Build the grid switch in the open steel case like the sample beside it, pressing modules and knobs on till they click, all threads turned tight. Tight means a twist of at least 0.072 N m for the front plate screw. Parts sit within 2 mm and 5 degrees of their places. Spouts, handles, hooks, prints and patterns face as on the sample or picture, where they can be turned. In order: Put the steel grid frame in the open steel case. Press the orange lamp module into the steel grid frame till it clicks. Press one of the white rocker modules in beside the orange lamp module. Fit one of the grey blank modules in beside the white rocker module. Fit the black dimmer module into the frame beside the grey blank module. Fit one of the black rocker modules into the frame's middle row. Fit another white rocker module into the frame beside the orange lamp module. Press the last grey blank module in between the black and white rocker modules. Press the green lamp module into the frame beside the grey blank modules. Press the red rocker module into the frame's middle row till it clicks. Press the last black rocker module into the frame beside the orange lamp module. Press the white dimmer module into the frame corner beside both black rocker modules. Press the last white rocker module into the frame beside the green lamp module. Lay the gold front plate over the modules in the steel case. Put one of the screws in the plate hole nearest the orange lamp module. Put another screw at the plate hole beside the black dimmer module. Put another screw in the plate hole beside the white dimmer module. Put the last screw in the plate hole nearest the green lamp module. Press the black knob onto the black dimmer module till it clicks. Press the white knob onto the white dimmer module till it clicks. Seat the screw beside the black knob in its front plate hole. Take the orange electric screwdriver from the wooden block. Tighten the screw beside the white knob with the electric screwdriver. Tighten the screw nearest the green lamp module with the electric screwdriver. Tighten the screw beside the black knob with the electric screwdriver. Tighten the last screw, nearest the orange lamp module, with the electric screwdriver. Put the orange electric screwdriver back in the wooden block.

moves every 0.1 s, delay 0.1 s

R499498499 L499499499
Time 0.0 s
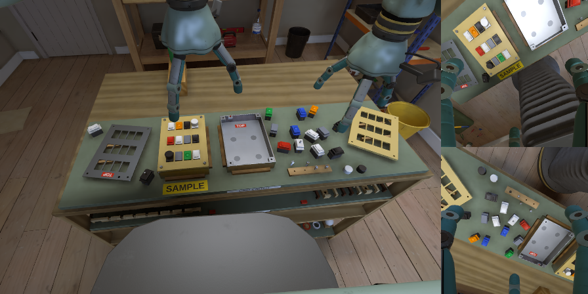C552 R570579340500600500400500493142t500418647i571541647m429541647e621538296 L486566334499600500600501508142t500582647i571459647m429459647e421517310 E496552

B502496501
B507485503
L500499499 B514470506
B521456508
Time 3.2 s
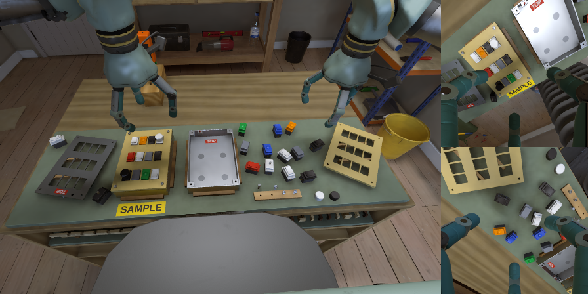C552 R566595353500600499409499459090t500442647i544525647m456525647e615545303 L451584335500600500600500500093t500559647i546474648m454474648e391529299 E496552

R492529524501481500500t500508500i490494500m510494500 L429536499501504500500
R492528524501481500500t500508500i490494500m510494500 L430535499501504500500
R492528524501481500500t500508500i489494500m511494500 L430535499501505500500t500503500
R493528523501482500500t500511500i489494500m511494500 L430535499500505501500
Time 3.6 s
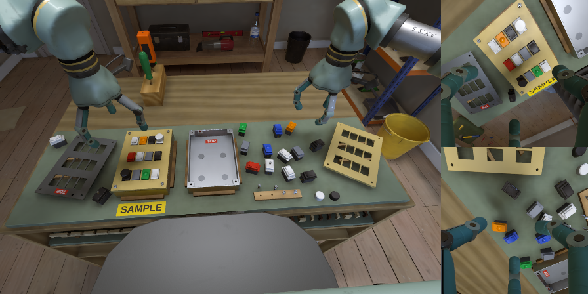C552 R564604361500600499419499441065t500452647i532518647m468518647e610549308 L430595335500600500600500495113t500565647i555468647m444468647e377535288 E496552

R493529523501482500500t500512500i495497500m505497500 L430535499500505501500
R493528523501482500500t500512500i495497500m505497500 L430535499500504501500
R493528522501482500500t500512500 L430536500500504500500
R493525521501483500500t500505498i491495497m509495497 L432536500500504500500
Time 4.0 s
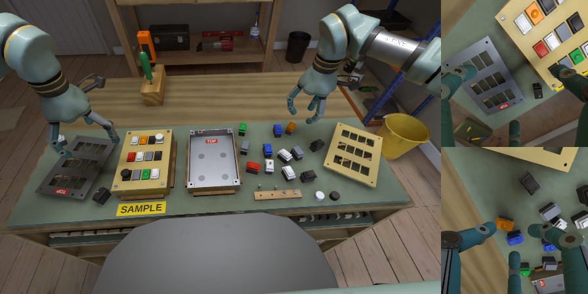C552 R561613368500600500432500427044t500467647i524514647m475514647e605553312 L409606335500600500600500490114t500565647i556468647m444468647e368541277 E496552

R494523518500485500500t500520492i474485486m527485486 L440537499500504500500
R495519516500487500500t500505499i495497498m506497498 L452537499501503501500
Rt500516494i485491491m515491491 L469537499
R500507505t500493504i515509507m485508507 L483534499501501501500
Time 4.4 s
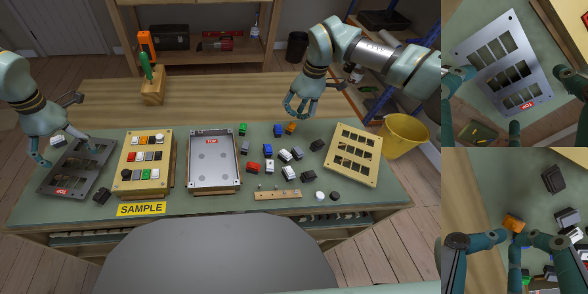C552 R560620373500600499443499418011t500481643i509505641m491506641e600556315 L393618335500600500599500487114t500565647i556468647m444468647e364547271 E496552

R501502501501498500500 L494524499
L499513499
hold
L501500499
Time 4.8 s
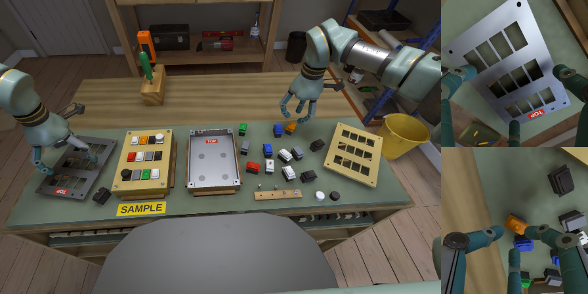C552 R560620374500600500445500417036t500473646i523513647m478513647e599556315 L391625335499600500599501486114t500565647i556468647m444468647e364550271 E496552

Rm499501500
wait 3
R500498498
R501497498 L501497498
hold
hold
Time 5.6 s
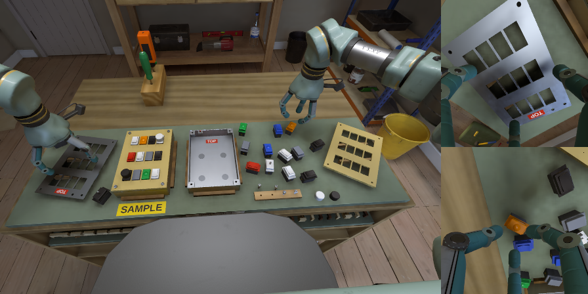C552 R560620374500600500444500417038t500473646i523514647m477513647e599556315 L391624334499600500599501487114t500565647i556468647m444468647e364550270 E496552

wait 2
L501504499t500507500i506496500m494496500
L501509499t500515500i514492500m486492500
L501514499t500514500
L501516499499500500500
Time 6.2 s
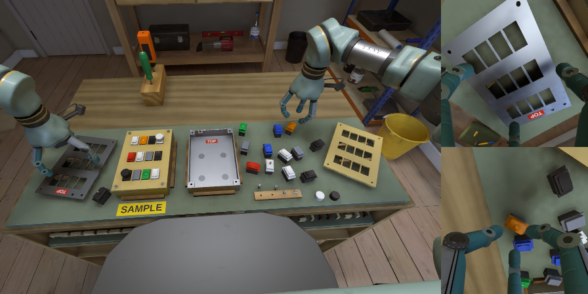C552 R560620374500600500444500417038t500473646i523514647m477513647e599556315 L391625334499600500599501486129t500573647i563464647m437464647e364550271 E496552

L501516499
L501514499
L501512499
L501511499
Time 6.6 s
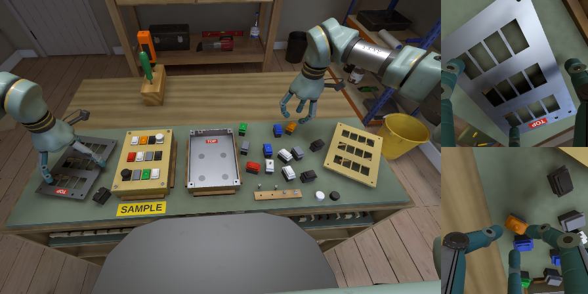C552 R560620374500600500444500417038t500473646i523514647m477513647e599556315 L391631334499600499599500487142t500581647i570460647m430459647e365553272 E496552

L501509499
L500508499
L500505499
hold
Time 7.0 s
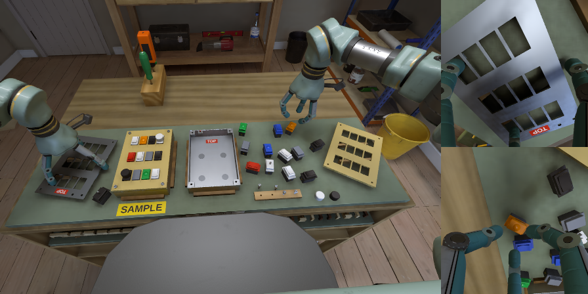C552 R560620374500600500444500417038t500473646i523514647m477513647e599556315 L391634334499600499599500487142t500581647i570460647m430459647e365554272 E496552

L501500499
Lt500496500i497502500m503502500
Lt500488500i490506500m510506500
Li490506500m510506500
